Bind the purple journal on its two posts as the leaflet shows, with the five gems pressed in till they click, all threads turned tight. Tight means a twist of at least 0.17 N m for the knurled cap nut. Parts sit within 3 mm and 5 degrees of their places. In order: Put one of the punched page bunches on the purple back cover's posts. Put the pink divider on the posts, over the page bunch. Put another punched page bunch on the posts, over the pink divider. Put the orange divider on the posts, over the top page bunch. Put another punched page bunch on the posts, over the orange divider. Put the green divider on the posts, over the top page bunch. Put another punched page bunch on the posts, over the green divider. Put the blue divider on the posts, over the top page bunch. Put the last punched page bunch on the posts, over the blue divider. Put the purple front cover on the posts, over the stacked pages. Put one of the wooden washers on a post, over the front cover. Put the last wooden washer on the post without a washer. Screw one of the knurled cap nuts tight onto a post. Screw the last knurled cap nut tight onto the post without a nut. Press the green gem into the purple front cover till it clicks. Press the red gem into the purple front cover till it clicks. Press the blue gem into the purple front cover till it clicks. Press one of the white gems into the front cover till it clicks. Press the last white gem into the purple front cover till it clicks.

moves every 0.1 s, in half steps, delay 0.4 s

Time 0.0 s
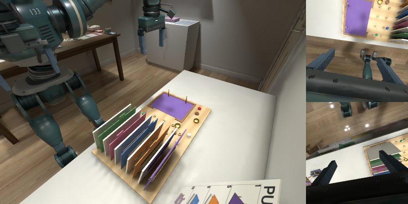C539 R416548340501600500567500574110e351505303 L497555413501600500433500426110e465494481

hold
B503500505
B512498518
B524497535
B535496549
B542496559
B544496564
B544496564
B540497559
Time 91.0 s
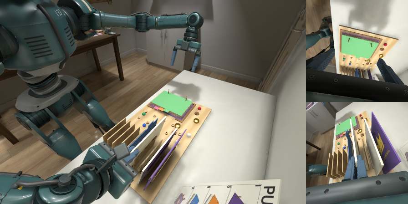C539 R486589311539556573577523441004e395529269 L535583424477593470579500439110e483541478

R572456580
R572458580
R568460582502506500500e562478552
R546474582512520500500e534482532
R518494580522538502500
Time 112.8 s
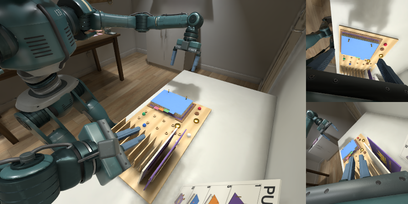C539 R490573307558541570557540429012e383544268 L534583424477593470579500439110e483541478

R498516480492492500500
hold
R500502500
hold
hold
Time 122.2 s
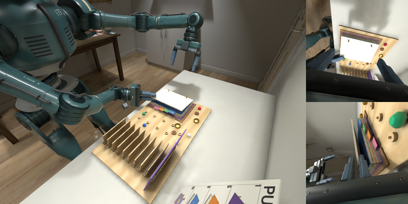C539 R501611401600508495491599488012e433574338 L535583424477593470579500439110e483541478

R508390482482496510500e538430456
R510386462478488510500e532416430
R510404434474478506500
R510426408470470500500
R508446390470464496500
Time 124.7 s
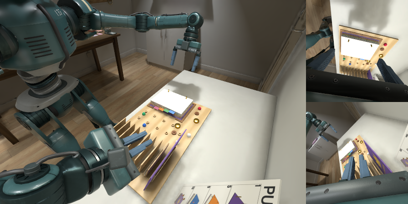C539 R494572303557542571558540429012e387546269 L535583424477593470579500439110e483541478

R498512480492492500500
hold
hold
R504504506
R506508510498500500500
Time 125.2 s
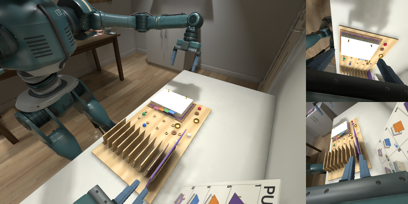C539 R491582281540554574576525440012e402546274 L535583424477593470579500439110e483541478

R510514520
R514518526500498498500
R516522530
R516522530
R516522532
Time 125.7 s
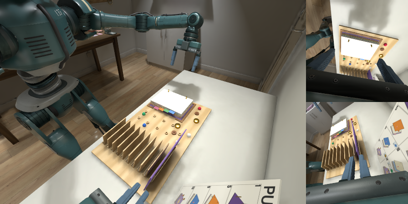C539 R492584282539556573577524441012e403546275 L535583424477593470579500439110e483541478

R516524532
R516524530
R514520526
R510514520
R506510512
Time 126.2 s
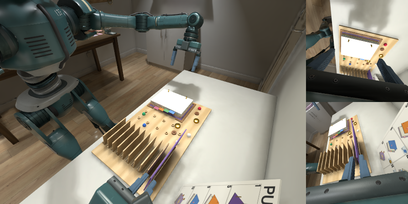C539 R496589290539555574578524442012e405549277 L534583424477593470579500439110e483541478

R502506506
hold
hold
hold
hold
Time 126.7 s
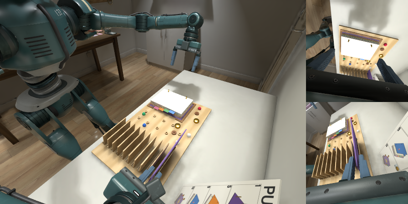C539 R499594296539555574578524442012e407552279 L535583424477593470579500439110e483541478

R502498500498500500488
hold
R500500500
hold
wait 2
R502492498
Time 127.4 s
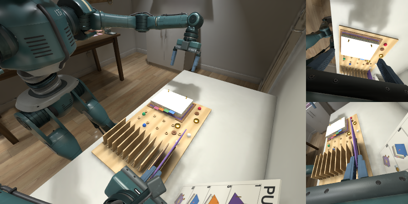C539 R499594296539556573578523441003e407552279 L535583424477593470579500439110e483541478

R504480500
R512460502
R520446512
R542444538
R562450566e548472524
R572456580
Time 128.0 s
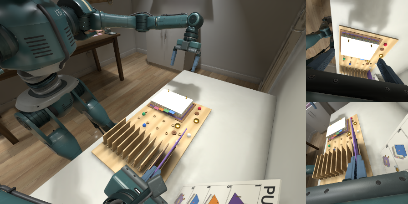C539 R500592296538556573578523441002e407551278 L535583424477593470579500439110e483541478

R574458584502502498500
R570462588502504498500
R562468588504508500500
R534484584512520502500
R504498580518532502500
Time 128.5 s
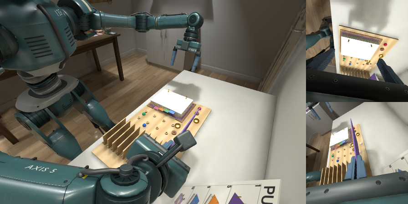C539 R513578309538556573578523442002e418544283 L535583424477593470579500439110e483541478

R482506574522540502500
R472508576526542504500
R472510572524540504500
R476510562522536504500
R480506544518526502500
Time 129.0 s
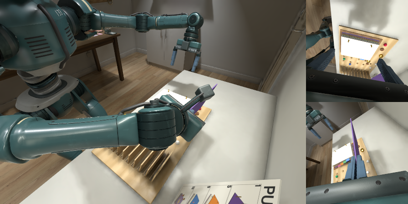C539 R525572333549551571568529432002e423544288 L535583424477593470579500439110e483541478

R486504530512518502500
R492502522508510502500
R494500512506506502500
R496502504504506502500
R498500502
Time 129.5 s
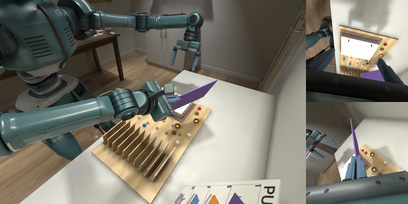C539 R519574350571539559541545421002e416538281 L535583424477593470579500439110e483541478

R496502510502506500500
R496502514504510500500
R492504526510518502500
R484508542514526502500e536460556
R478510558520538502500e540484558
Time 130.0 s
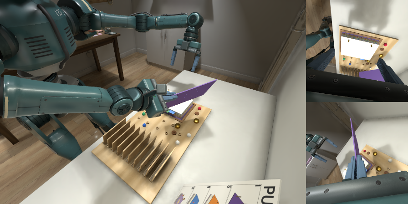C539 R517575354574537556536549421002e422519286 L535583424477593470579500439110e483541478

R474514572524546504500e544518554
R468518580526550506500e546554548
R464518584528552504500e550582556
R462520586530554504500e552590580
R462520586532554502500e548588602
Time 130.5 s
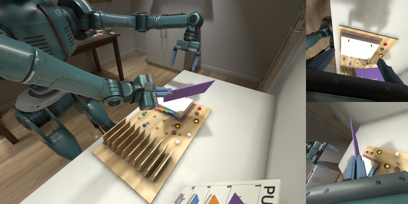C539 R514576364584531544519559422002e431507299 L535583424477593470579500439110e483541478

R468520572528544500500
R478520550522530498500
R486526534522518494500
R492534528522514490500
R496546522526510486500
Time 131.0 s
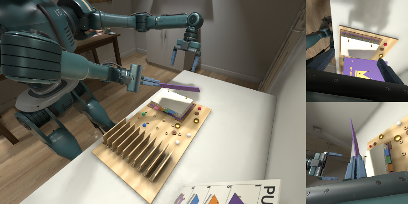C539 R504581388596529506480579442002e444527320 L535583424477593470579500439110e483541478

R498560520532506480500e480592518
R500566516532502478500e468608510
R502566512530500478500e460604506
R502552506522500482500e464578506
R500532502514500488500e474550506
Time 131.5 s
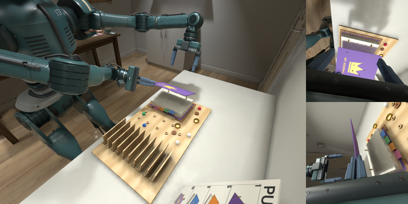C539 R500591398597523493476591466002e446545334 L535583424477593470579500439110e483541478

R500516500e486524502
R500506500502500498500
hold
hold
R500500498
